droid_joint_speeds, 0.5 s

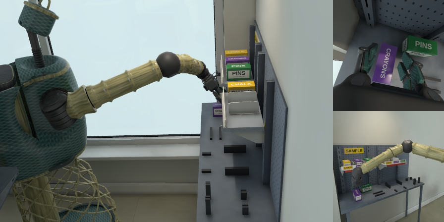R joints 107 12 51 73 78 63 100, 997 -63 877, 50 -31 -81, -52 -85 0, 64. Torso joints 591. Base. Camera -29 -1779 1898, 32 82 -48, 91 -40 -9

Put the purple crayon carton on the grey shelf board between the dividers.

[-0.05, -0.01, -0.02, -0.04, -0.03, -0.04, 0.01, 0.38, 0.000, 0.000, 0.000, 0.000]
